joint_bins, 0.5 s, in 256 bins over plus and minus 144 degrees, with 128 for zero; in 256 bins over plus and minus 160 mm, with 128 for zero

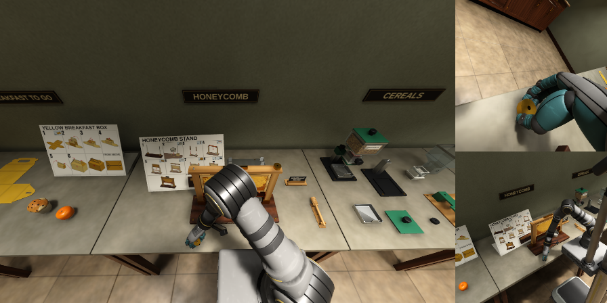R joints -49 45 -9 121 84 43 -157, 240 288 14, 0 0 -100, -51 86 0, 20, tips 14 25 104, 21 57 105, 4 58 105. Torso joints 589. Base. Head 0 45. Camera 21 160 784, 71 0 -71, 0 -100 0

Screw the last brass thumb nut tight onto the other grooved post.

128 127 128 128 127 128 129 19 127 117 134 128 134 130 129 134 130 128 128 128 128 128 128
